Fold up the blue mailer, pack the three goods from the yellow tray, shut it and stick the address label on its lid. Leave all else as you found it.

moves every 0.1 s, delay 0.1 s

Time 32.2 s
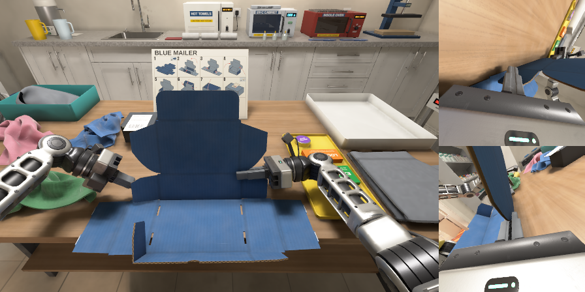C537 R511600351401510496499533594003e573583282 L446608345576565509565424500000e395573269

L514490475508491512500e472490468
L522492480510491514500
L528495485511491515500
L531498492512492516500
L531500499513493517500
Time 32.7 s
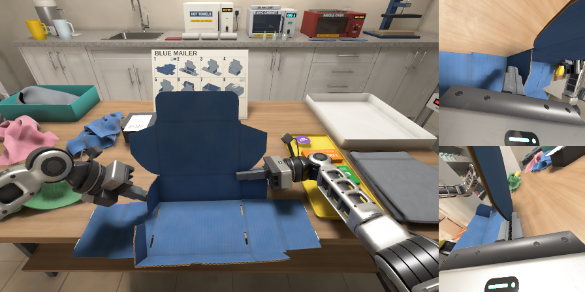C537 R511600351401510495499533594003e573583283 L458605336551578535584445499000e387570260

L530502508512494517500
L528504515510495515500
L523506522507497509500
L517506525
L509486511500499501500
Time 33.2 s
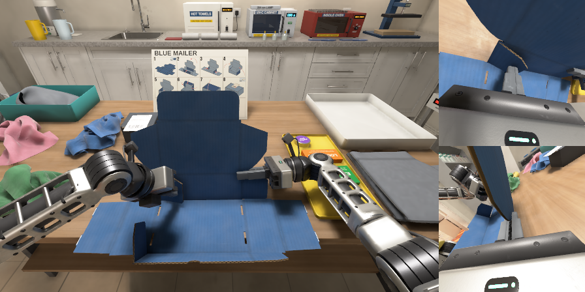C537 R512600351401510497500533594003e573583282 L472607344531581550593464499000e400576272

L501461492500500501510
L483460485504500505507
L463474489508499511500
L448487493511498515500
L440497493513497518506
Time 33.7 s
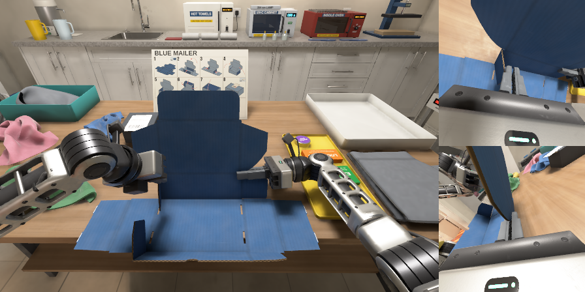C537 R511600351401510497500533594003e573583282 L459591340518578560598479498004e391568268

L437506492517496517500
L438513492521496515504e463476447
L447517491522497510500
L460519492521498505500
L467520491520498503500
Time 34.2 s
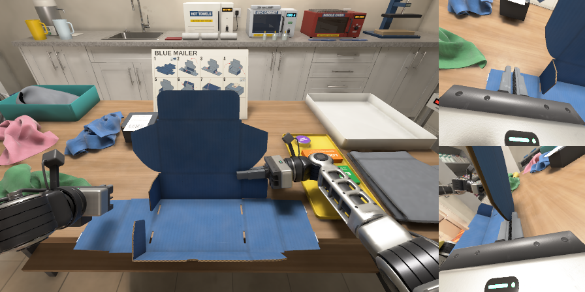C537 R511600351401510497500533594003e573583282 L428598335498553585600502502006e375557243

L471520486519499503500
L475518479519499502500
L478517475519499502500
L480517468519500502500
L482518461520501501500
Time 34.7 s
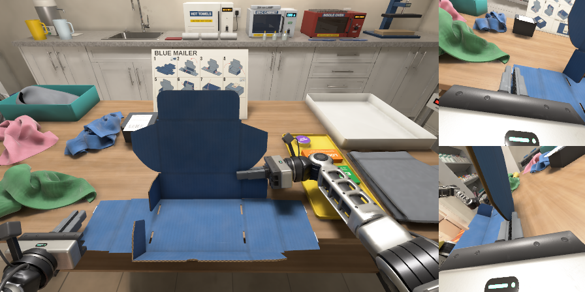C537 R511600351401510497500533594003e573583282 L414609322495520598600505504006e373555231

L490529469518502498500
L500544485513505495528e517542493
L520535497507504496500
L542511502503502499540
L553498503500500500528
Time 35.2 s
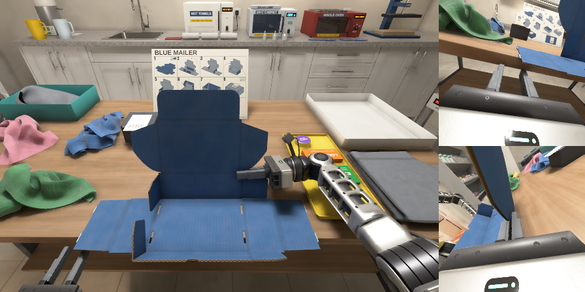C537 R511599351401510497500533594003e573583282 L421624314501499600600500499051e381573227

L554495503
L537496502
L515499501
hold
hold
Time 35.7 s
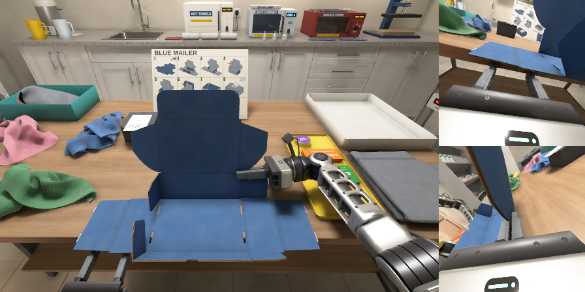C537 R511599351401510497500533594003e573583282 L437623315500500600600500500062e388582227

hold
hold
L500494502
L500488505500500502500
L500483504500500513500
R500501499 L500479501500499524500
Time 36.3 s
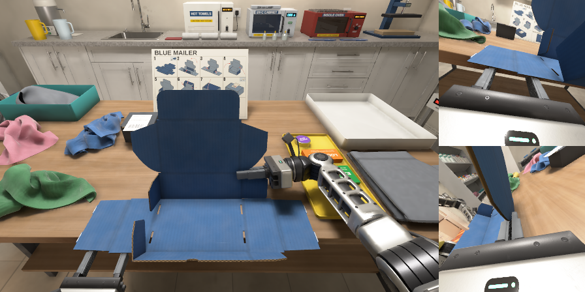C537 R511599351401510497500533594003e573583282 L437618316500500600600509500062e386580227

R500501497504500500500 L502478500500500528500
R500500495508500499500 L504478500500500529500e493490505
R500501495509500499500 L507479501500500530500
R499501495509499499500 L509480501500500530500
R499501494509499498500 L512481501500500529500
